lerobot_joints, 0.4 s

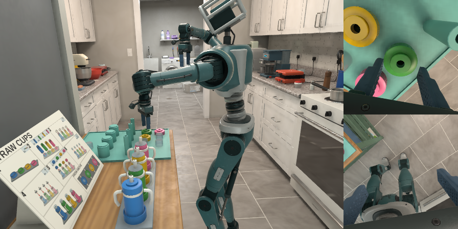R joints 128 46 -92 121 -54 98 -104, 316 -156 371, 0 0 -100, 0 -100 0, 110. L joints 84 40 -104 102 -99 73 116, 442 168 57, 0 0 -100, 79 -62 0, 54. Torso joints 471. Base. Camera -205 1281 522, 38 -87 -30, -92 -39 -3
{"right_j1.pos": 127.8, "right_j2.pos": 46.4, "right_j3.pos": -92.2, "right_j4.pos": 120.6, "right_j5.pos": -54.4, "right_j6.pos": 98.0, "right_j7.pos": -103.6, "right_grip.pos": 100, "left_j1.pos": 83.8, "left_j2.pos": 40.5, "left_j3.pos": -104.3, "left_j4.pos": 102.2, "left_j5.pos": -98.9, "left_j6.pos": 73.3, "left_j7.pos": 115.7, "left_grip.pos": 49, "t1.pos": 471.1, "forward.pos": 0.0, "left.pos": 0.0, "turn_left.pos": 0.0}

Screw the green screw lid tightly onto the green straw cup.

{"right_j1.pos": 127.8, "right_j2.pos": 46.4, "right_j3.pos": -92.2, "right_j4.pos": 120.7, "right_j5.pos": -54.4, "right_j6.pos": 98.0, "right_j7.pos": -103.6, "right_grip.pos": 100, "left_j1.pos": 82.0, "left_j2.pos": 40.0, "left_j3.pos": -104.9, "left_j4.pos": 101.0, "left_j5.pos": -100.6, "left_j6.pos": 71.7, "left_j7.pos": 115.6, "left_grip.pos": 49, "t1.pos": 471.2, "forward.pos": 0.0, "left.pos": 0.0, "turn_left.pos": 0.0}
